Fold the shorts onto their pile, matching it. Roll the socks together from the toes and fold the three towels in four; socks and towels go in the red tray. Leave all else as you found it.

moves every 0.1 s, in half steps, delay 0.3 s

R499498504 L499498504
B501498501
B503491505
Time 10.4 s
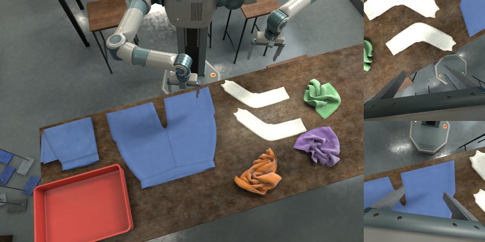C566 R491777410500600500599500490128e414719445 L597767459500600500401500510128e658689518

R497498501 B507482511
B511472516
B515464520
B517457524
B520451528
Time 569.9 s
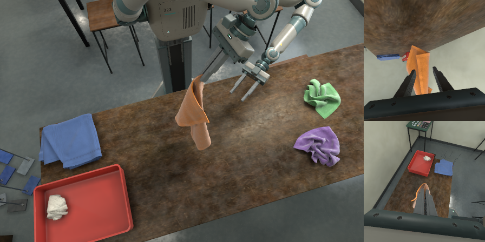C566 R508660356446579471456503590003e469612417 L555755393435525428574500433057e646714507

hold
hold
hold
hold
hold
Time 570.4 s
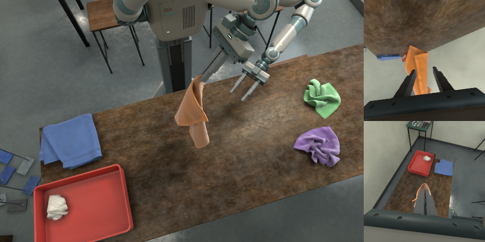C566 R508660356446579471456503590003e469612417 L555755393435525428574500433057e646714507

hold
hold
hold
hold
hold
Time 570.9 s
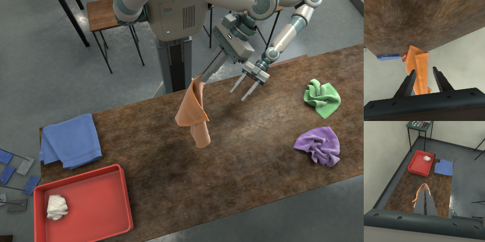C566 R508660356446579471456503590003e469612417 L555755393435525428574500433057e646714507

hold
hold
hold
hold
hold
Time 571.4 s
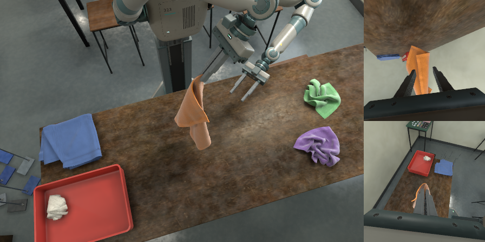C566 R508660356446579471456503590003e469612417 L555755393435525428574500433057e646714507

hold
hold
hold
hold
hold
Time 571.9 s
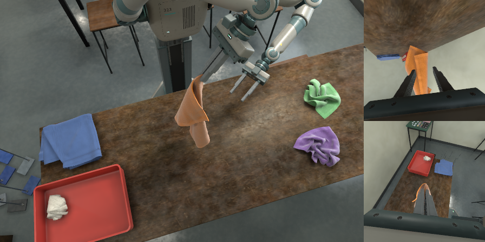C566 R508660356446579471456503590003e469612417 L555755393435525428574500433057e646714507

R495492502 L497492503
R495478502e507486498 L497478503e500484500
R497460503e507468498 L497460501e500466500
R497444503e507454498 L497444501e501450498
R496436505e509454499 L497436503e501440498
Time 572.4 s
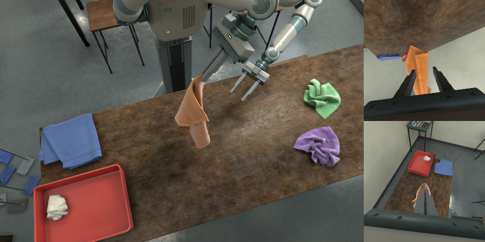C566 R508659356446579471456503590003e469612417 L555754393435524428574500433057e646713507

R495438502e509454499 L497438503e501444498
R495442502e510454497 L497442501e501446498
R495448502e508454497 L496446500e499452497
R497456503e506454496 L496454500e498458499
R497472503e505466493 L496470500e498474499
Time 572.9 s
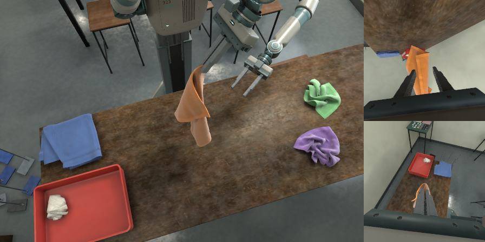C566 R508647356446579471456503590003e470602417 L555742393435524428575500433057e647702508

Re505486493 Le498490499
hold
hold
hold
R495496502
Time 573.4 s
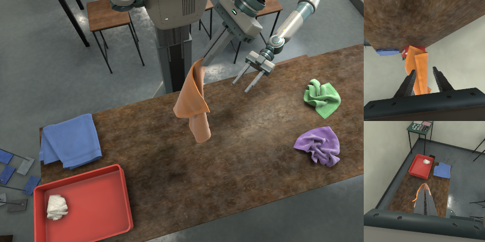C566 R508640356446579471456503590003e469592417 L555735393435524428574500433057e646694507

L497496503
hold
hold
hold
hold
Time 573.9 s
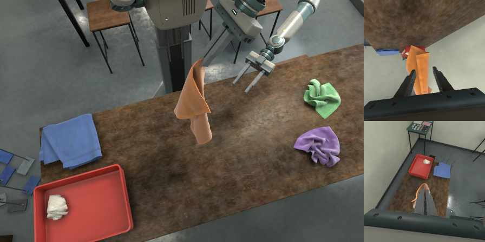C566 R508640356446579471456503590003e469592417 L555735393435524428574500433057e646694507

R497498503
hold
hold
hold
hold
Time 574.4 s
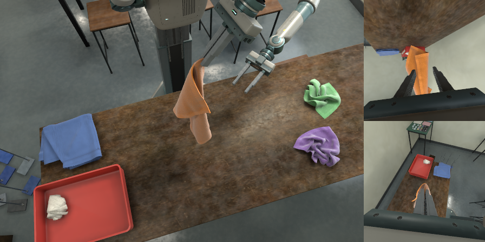C566 R508640356446579471456503590003e469592417 L555735393435524428574500433057e646694508

hold
hold
hold
hold
hold
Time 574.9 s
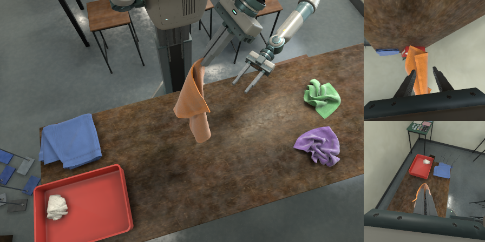C566 R509640356446579471456503590003e469592417 L555735393435524428574500433057e646694508

hold
hold
hold
hold
hold
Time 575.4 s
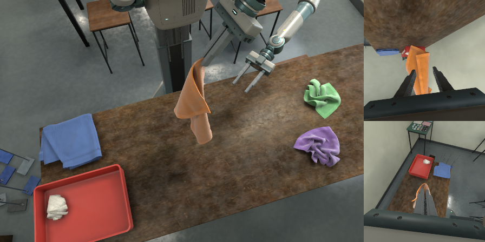C566 R509640356446579471456503590003e469592417 L555735393435524428574500433057e646694508

hold
hold
hold
hold
hold
hold
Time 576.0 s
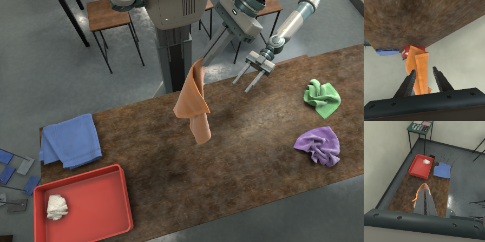C566 R509640356446579471456503590003e469592417 L555735393435524428574500433057e646694508

hold
hold
hold
hold
hold
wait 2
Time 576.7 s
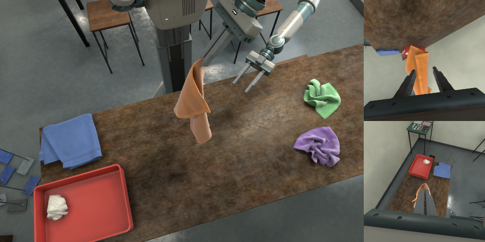C566 R509640356446579471456503590003e469592417 L555735393435524428574500433057e646694508

hold
hold
hold
hold
hold
hold
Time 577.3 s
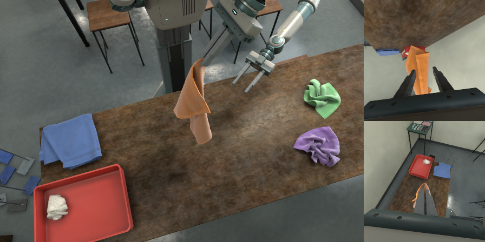C566 R509640356446579471456503590003e469592417 L555735393435524428574500433057e646694508

hold
hold
hold
hold
L473506498497492501500
L449512493496484500500
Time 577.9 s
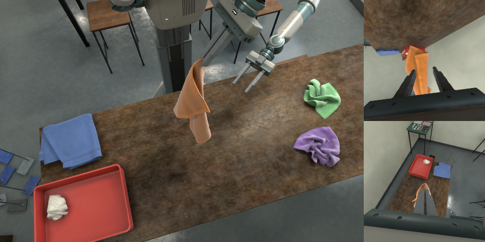C566 R509640356446579471456503590003e469592417 L555735393435524428574500433057e646694508

L431518490495478502500
L427516489495478502500
L426518491495478502500
L428518492495478502500
L430520492495478502500
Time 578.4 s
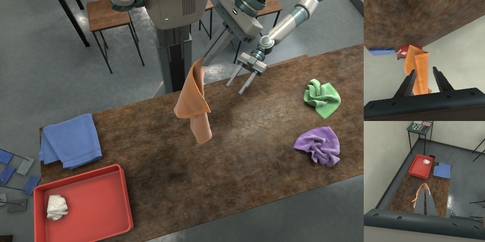C566 R509640356445579471456503590003e469592417 L547737391442522421581500441057e645698502

L431520490494478504500
L434518487495478502500
L438518483495478502500
L441518480495478502500
L442518478495478502500
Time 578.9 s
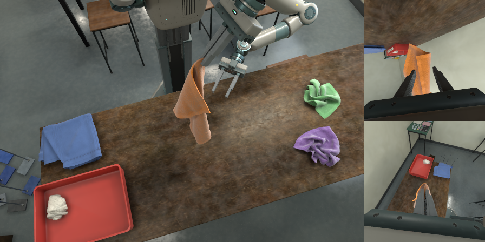C566 R509640356446579471456503590003e470592417 L532742389456517412589500455057e637716487

L442518478495480502500
L442518478495480502500
L444520478496480500500
L447516482496480500500
L461510489496486500500
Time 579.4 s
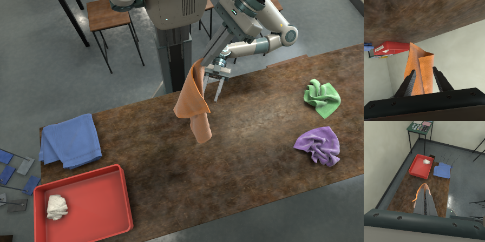C566 R508640356446579471456503590003e470592417 L519747383471513405596500471057e621737474

hold
hold
hold
hold
hold
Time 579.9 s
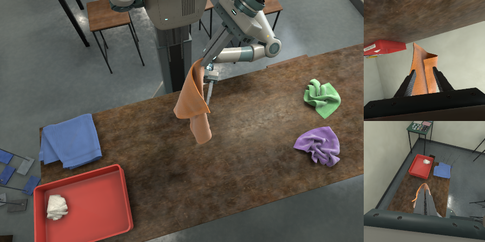C566 R508640356446579471456503590003e470592417 L510750380481510402598500481057e604750468

hold
hold
hold
hold
hold
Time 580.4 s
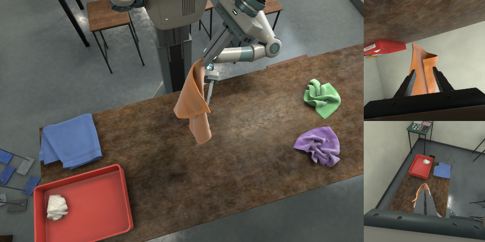C566 R509640356445579471456503590003e470592417 L511750380481510402598500481057e604750468

hold
hold
hold
hold
hold
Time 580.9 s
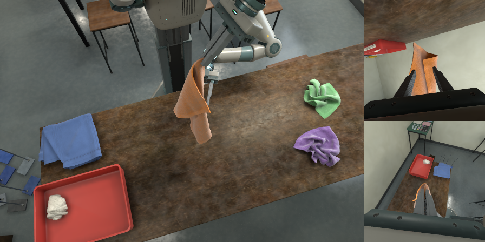C566 R509640356446579471456503590003e470592417 L511750380481510402598500481057e604750468

hold
hold
hold
hold
hold
hold
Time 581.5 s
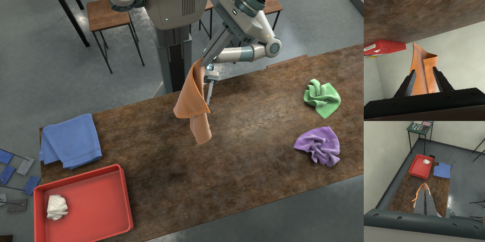C566 R508640356446579471456503590003e470592417 L511750380481510402598500481057e604750468

L497500492498486499497
L494502483496474500494
L492504477496464500500e410550478
L492502477494462500500e406548477
L493502480494462500500
L495502481494462500495
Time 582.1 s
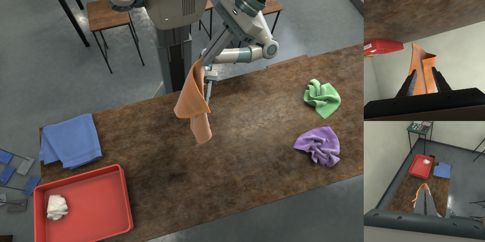C566 R509640356445579471456503590003e470592417 L511750379488509401599500488051e599754467

L495502481494462500500
L495502481496464500500
L498502478498476499500
L504500474498488499500
L510500469
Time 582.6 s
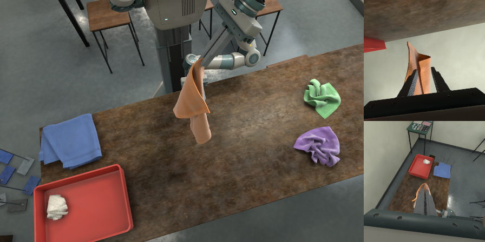C566 R508640356446579471456503590003e470592417 L510751373517504402598500517046e578764463

L510500469
L510500469
L507498471
L508498469
L505498470e506486479
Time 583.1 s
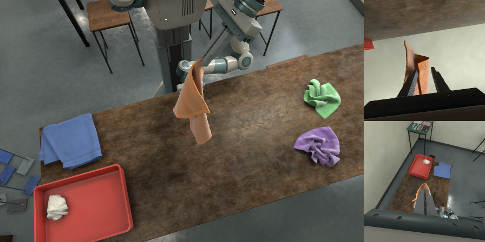C566 R508640356446579471456503590003e470592417 L511752367528503404596500528046e570765459

L503498480
hold
hold
L499498504
hold
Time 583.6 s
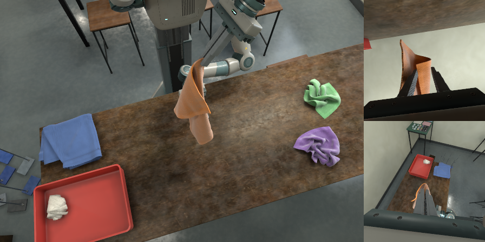C566 R508640356446579471456503590003e470592417 L513752360528503404596500528046e571762456

hold
hold
hold
hold
hold
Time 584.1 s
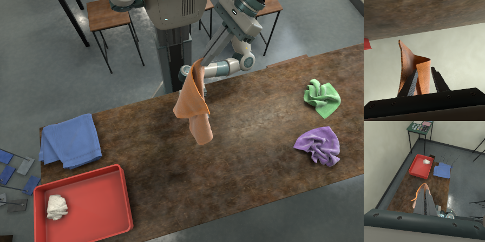C566 R508640356446579471456503590003e470592417 L513752360528503404596500528046e572762456

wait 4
L502498501500500500483
L504496500500500500467
L507496498
L506496500500500500488
L506498502
